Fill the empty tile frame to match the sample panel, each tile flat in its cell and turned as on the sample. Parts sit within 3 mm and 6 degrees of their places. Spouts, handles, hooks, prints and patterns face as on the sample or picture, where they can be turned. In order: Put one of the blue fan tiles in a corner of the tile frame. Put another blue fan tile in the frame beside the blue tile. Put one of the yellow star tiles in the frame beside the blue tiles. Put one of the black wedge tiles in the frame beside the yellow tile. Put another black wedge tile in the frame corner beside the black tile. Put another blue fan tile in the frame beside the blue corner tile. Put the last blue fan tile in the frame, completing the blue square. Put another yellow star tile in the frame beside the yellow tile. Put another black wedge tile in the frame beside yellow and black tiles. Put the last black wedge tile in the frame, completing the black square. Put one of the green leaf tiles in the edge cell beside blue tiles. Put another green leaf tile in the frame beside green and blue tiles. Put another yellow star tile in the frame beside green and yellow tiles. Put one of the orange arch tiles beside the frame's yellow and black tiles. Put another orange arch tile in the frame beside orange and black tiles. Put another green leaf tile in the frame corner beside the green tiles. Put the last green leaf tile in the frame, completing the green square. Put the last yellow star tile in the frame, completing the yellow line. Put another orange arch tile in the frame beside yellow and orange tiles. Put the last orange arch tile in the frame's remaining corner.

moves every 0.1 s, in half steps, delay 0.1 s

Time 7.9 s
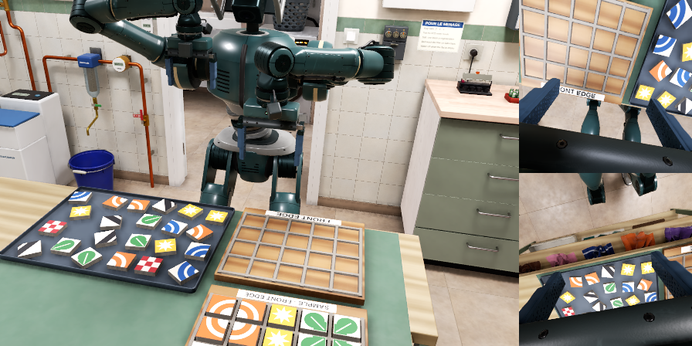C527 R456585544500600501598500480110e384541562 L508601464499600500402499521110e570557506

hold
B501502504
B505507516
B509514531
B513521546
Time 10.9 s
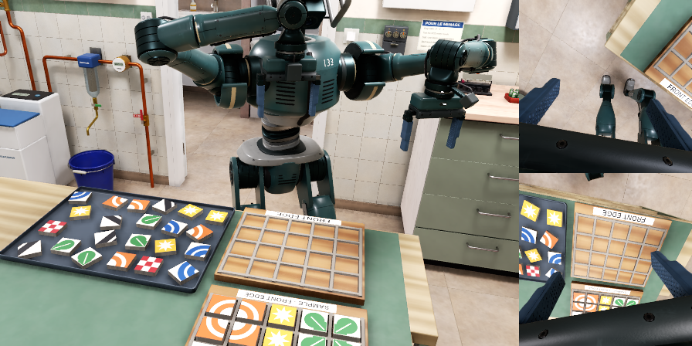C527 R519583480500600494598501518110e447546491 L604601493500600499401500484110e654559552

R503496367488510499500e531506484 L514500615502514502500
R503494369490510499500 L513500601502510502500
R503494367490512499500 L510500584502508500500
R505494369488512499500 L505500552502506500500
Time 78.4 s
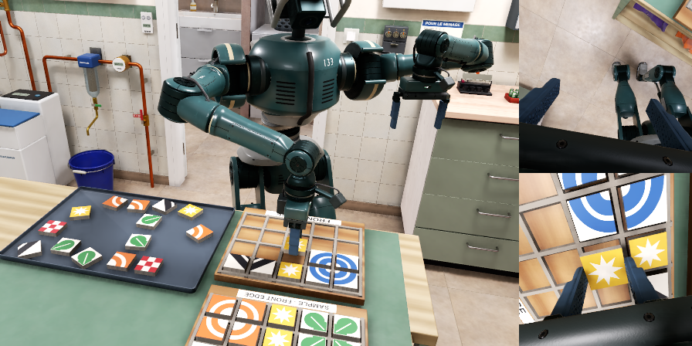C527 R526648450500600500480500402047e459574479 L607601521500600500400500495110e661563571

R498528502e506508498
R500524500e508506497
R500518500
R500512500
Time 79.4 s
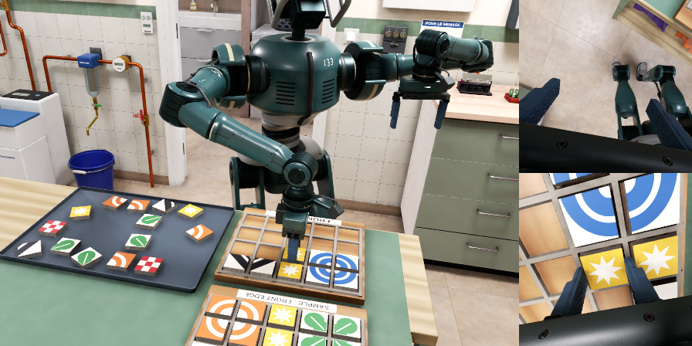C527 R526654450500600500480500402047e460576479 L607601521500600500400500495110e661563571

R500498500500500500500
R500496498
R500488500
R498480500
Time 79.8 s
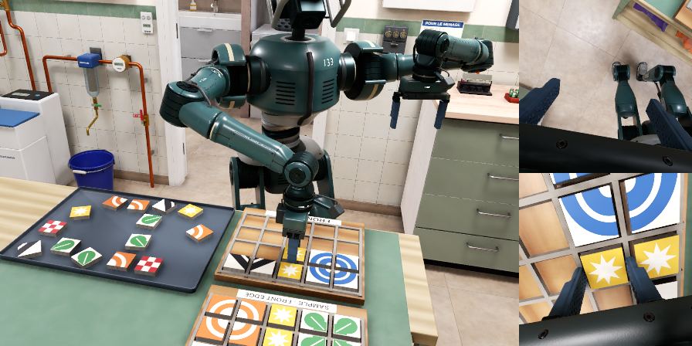C527 R526654450500600500480500402050e460575479 L607601521500600500400500495110e661563571

R490474501500502500500
R472472502500504500500
R446476502500508500500
R418484502500514500500
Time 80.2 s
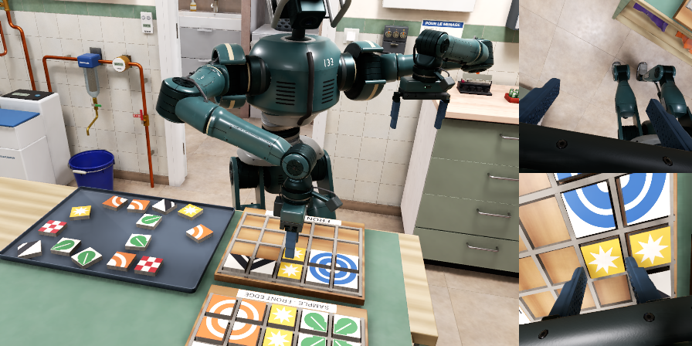C527 R522648450500600500478500402050e454572481 L607601521500600500400500495110e661563571

R394494503500518500500
R384498504500520500500
R380500504502520500500e411496550
R378500504502522500500
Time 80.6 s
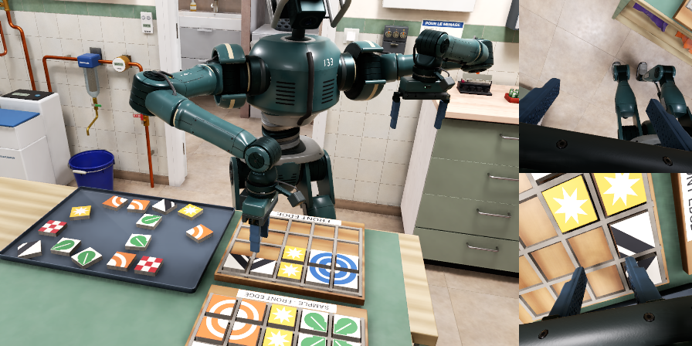C527 R500647451500600499465500406050e435572490 L607601521500600500400500495110e661563571

R378500504500522500500
R378500504500520502500
R378500504500520502500
R380500504500520500500
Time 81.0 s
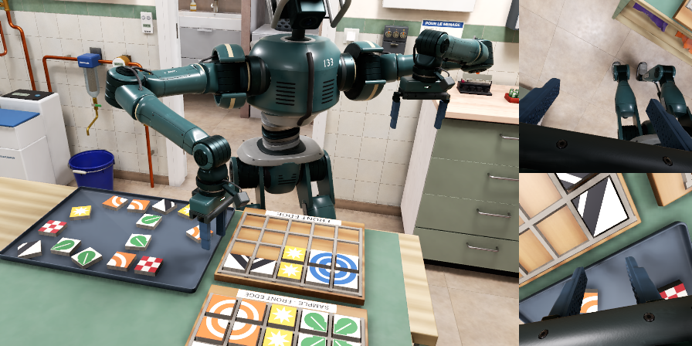C527 R474646451500600500451500413050e419574503 L607601521500600500400500495110e661563571

R378500504500520500500
R380500504502520502500
R380500504502522502500
R380502506500522500500
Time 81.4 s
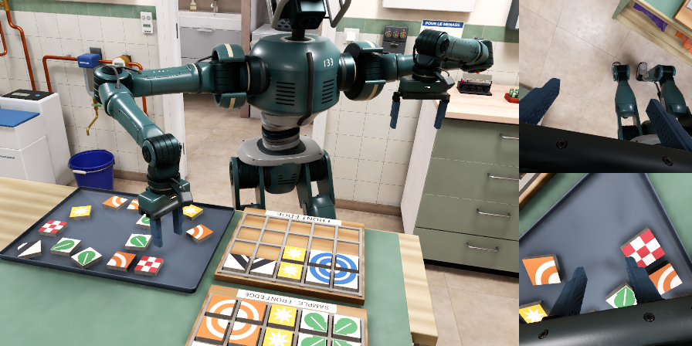C527 R448646452500600500439500421050e409577516 L607601521500600500400500495110e661563571

R380502506500520500500
R378500504500520502500
R380500504500520502500
R380500506500520500500
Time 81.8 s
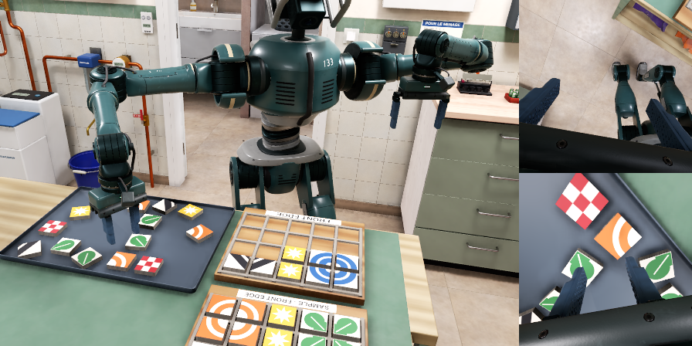C527 R423646452500600500427500431050e405580525 L607601521500600500400500495110e661563571

R382500506500520500500
R382500504500522502500
R382500504500520502500
R384498504500520500500
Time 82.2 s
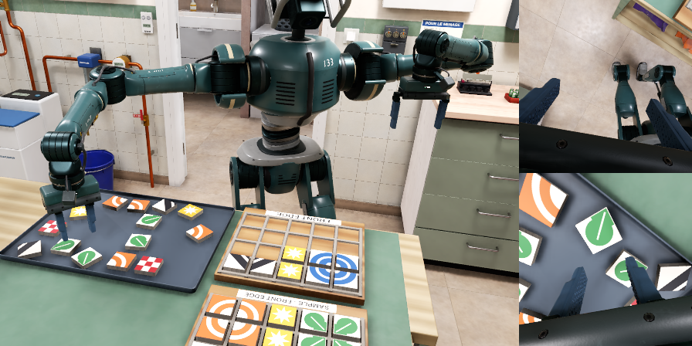C527 R397646453500600500417500444050e404580527 L607601521500600500400500495110e661563571

R392498503500518500500e510492473
R410500502498516502500e514490467
R436500500498512502500e514492469 Le498496500
R462500501
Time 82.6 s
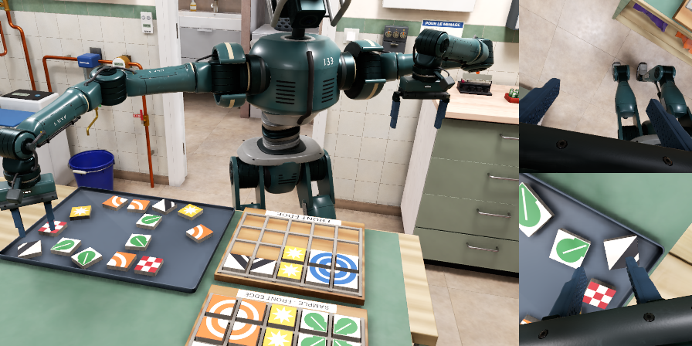C527 R376646454500600500411500454050e407579520 L607601521500600500400500495110e661562571

R484498497500502502500
R496500500
R500500500
hold
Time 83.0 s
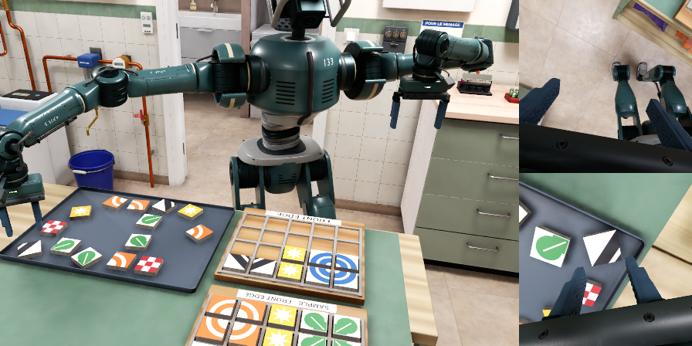C527 R372646454500600500410500456050e407579519 L607601521500600500400500495110e661562571

hold
R500510498500500500508
R500520500
R500530500
R500534500
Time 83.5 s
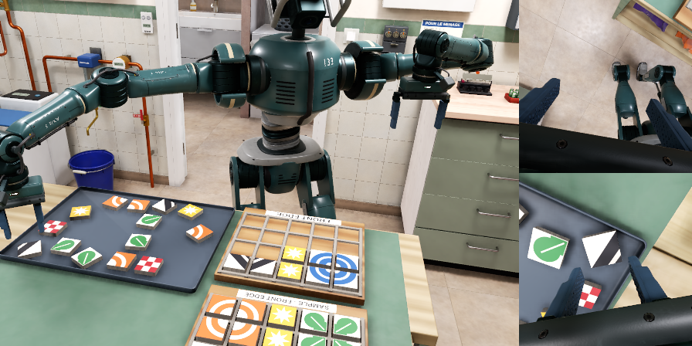C527 R372649454500600500410500456058e408580518 L607601521500600500400500495110e661562571

R500534500
R498530500
R500522500
R500514500
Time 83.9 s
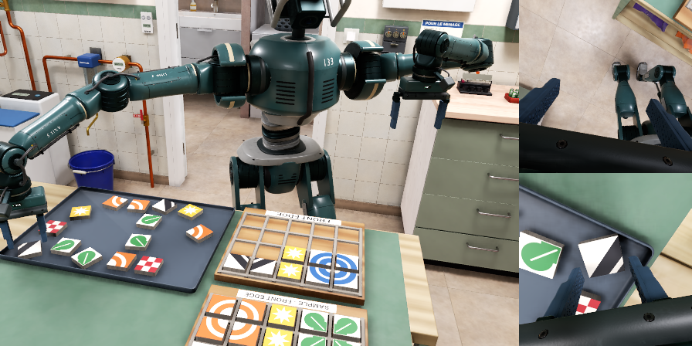C527 R372656454500600500410500456058e409581516 L607601521500600500400500495110e661562571

R500508500
hold
hold
hold
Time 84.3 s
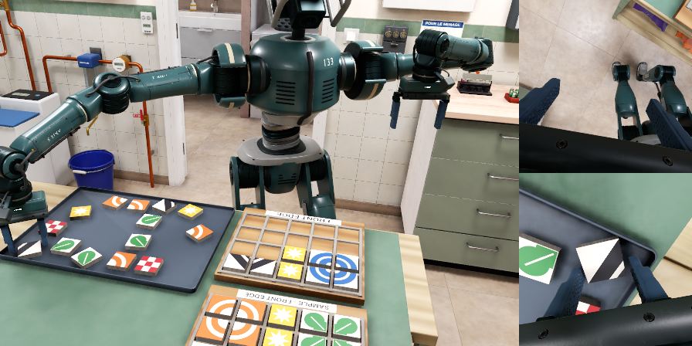C527 R372658454500600500410500456058e409582515 L607601521500600500400500495110e661562571

R500500500500500500480
hold
hold
hold
hold
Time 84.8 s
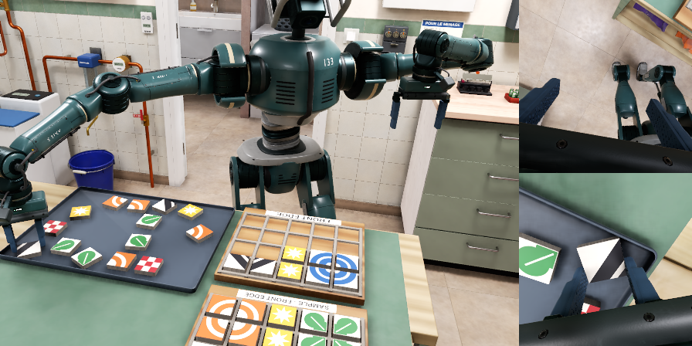C527 R372658454500600500410500456047e409582515 L607601521500600500400500495110e661562571

hold
R500496500
R500492500
R500482500
R502470502
R512462501500498500500
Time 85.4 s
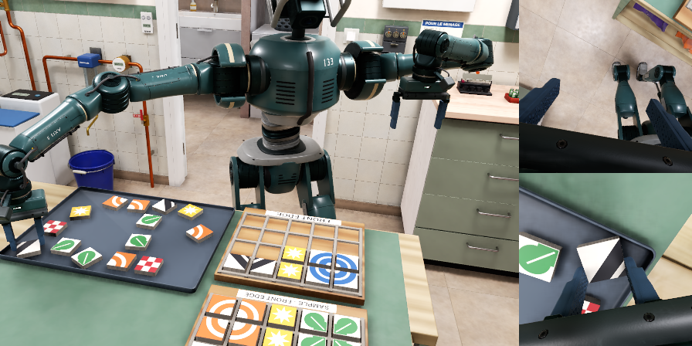C527 R372655454500600500410500456047e409581517 L607601521500600500400500495110e661562571

R530460500500494500500
R556468498500490500500
R586480498500484500500
R610488499500478498500
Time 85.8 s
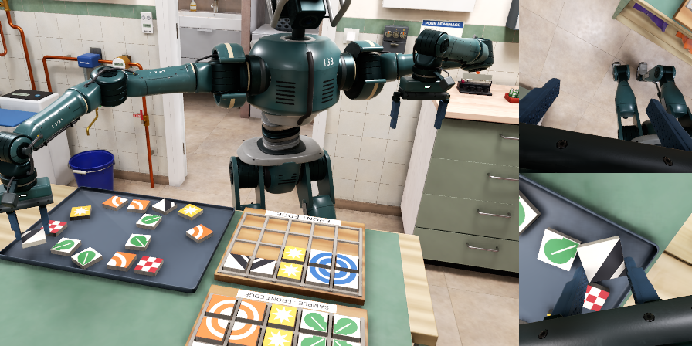C527 R381647454499600500413499451047e405579525 L607601521500600500400500495110e661562571

R622496498500476498500
R626500498500476500500
R628500497500476500500
R630500497502474498500
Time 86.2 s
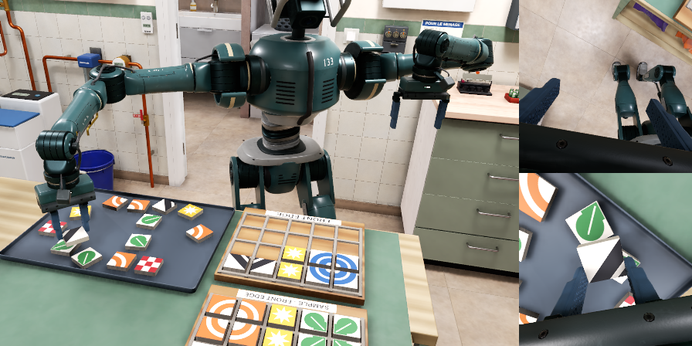C527 R407646454499600499423499437047e403580528 L607601521500600500400500495110e661562571

R628500497502474498500
R630502497500476498500
R628502497500476498500e519484457 Le500502500
R628500497500474500500
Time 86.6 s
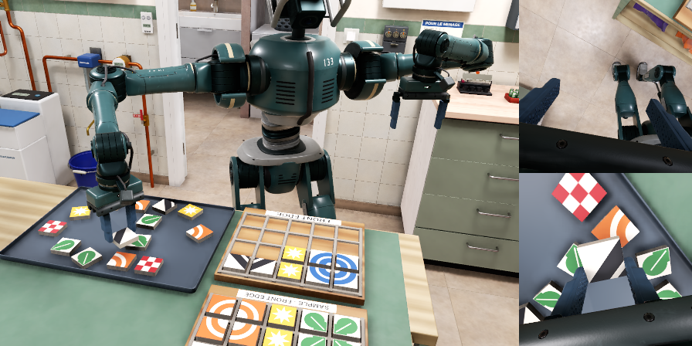C527 R434647454500600500435500424047e406578521 L607601521500600500400500495110e661563571

R628498495500476500500
R630500499500476500500
R628500497500476498500
R630500497500474498500
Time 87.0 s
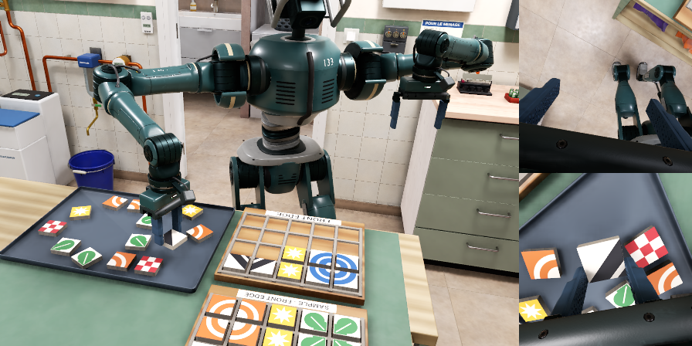C527 R461646454499600500450499413047e415575507 L607601521500600500400500495110e661563571

R628500497500476498500e565484429
R628500497500476500500e575482429
R628500497500476500500e584484432
R616502498500478498500
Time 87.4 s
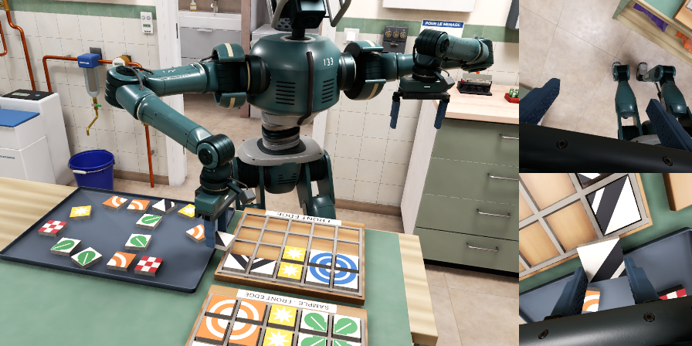C527 R488647453499600500467500406047e431572492 L607601521500600500400500495110e661563571

R600502499500480498500
R572502499500486498500
R540502499500492500500
R516500499
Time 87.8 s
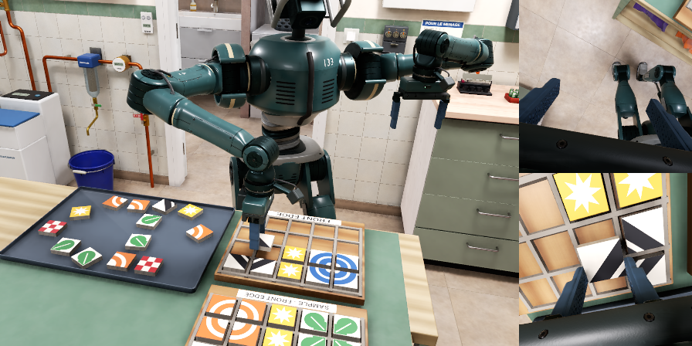C527 R507647454500600500479500402047e443572485 L607601521500600500400500495110e661563571

hold
hold
R500500500
hold
R500506500
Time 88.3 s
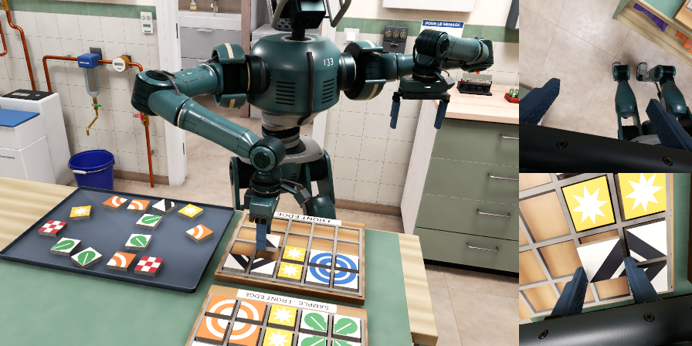C527 R508647454500600500480500402047e443572485 L607601521500600500400500495110e661563571

R500514502
R500522502
R500526502
R500522500
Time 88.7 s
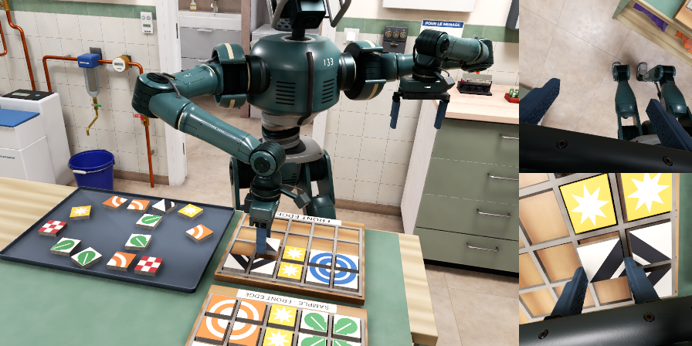C527 R508652454500600500480500402047e444574485 L607601521500600500400500495110e661563571

R500514500
R500508500
hold
hold
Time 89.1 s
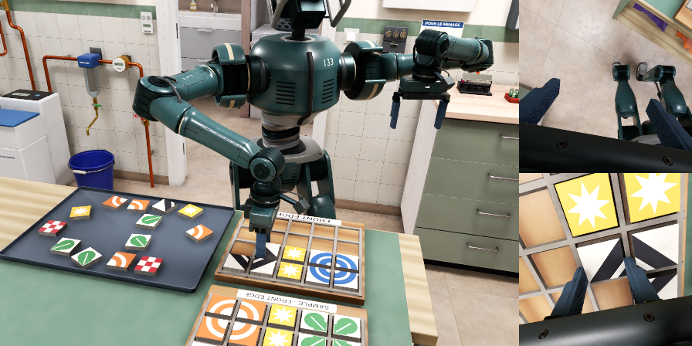C527 R508654454500600500480500402047e444575484 L607601521500600500400500495110e661563571

R500500500500500500510
R500500500500500500503
hold
R500498498
R500492500
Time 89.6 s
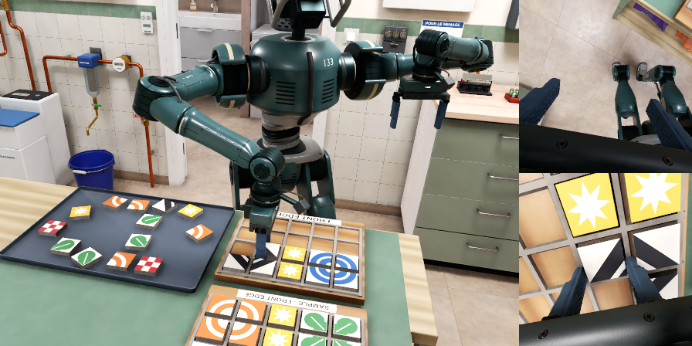C527 R508654454500600500480500402050e444575484 L607601521500600500400500495110e661563571

R500484500
R496478502500498500500
R485474513500492500500
R466474526500482500500
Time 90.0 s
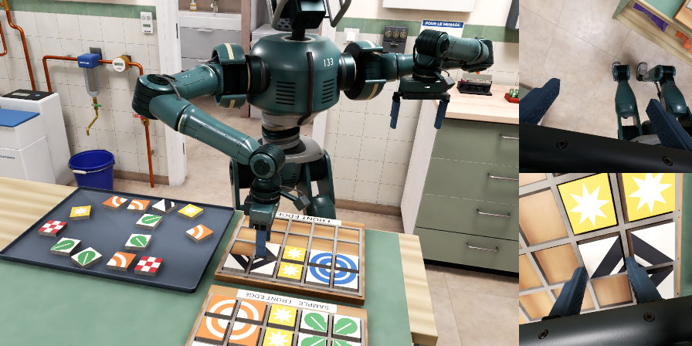C527 R508650454500600500481500402050e442573486 L607601521500600500400500495110e661563571

R439482544500468500500
R418492560500456500500e418494556
R403496571500450500500
R397498577502446500500
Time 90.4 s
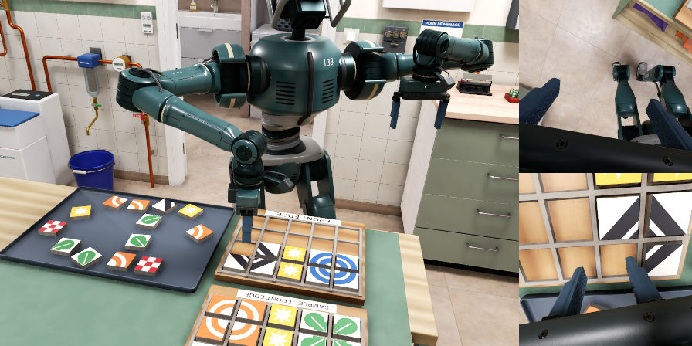C527 R496647462500600500501500400050e430572493 L607601521500600500400500495110e661563571

R395502579502444502500
R393502579502444502500
R393502577502444502500
R393502579502444502500
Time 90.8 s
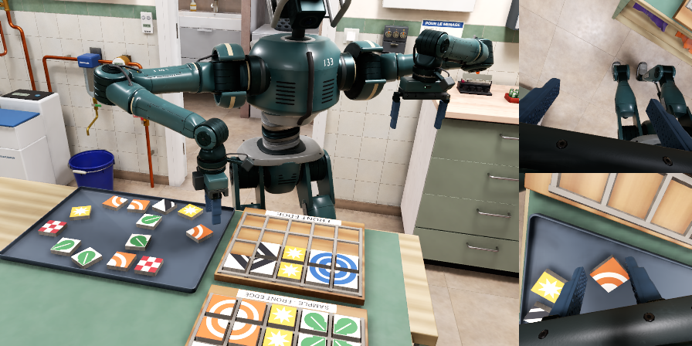C527 R472647481501600499545499411050e406578522 L607601521500600500400500495110e661563571

R395502579502446502500
R397502577502446502500e473550662
R408502568502452502500e492544645
R426504555502462502500e504530616
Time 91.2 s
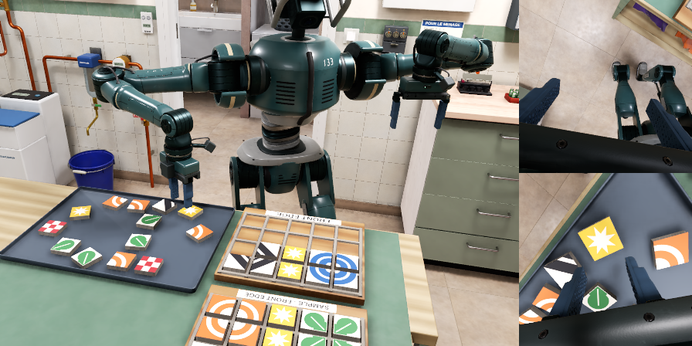C527 R450647497501600499577499436050e399588556 L607601521500600500400500495110e661563571

R450502535502476502500
R473502518502488502500
hold
R496500500
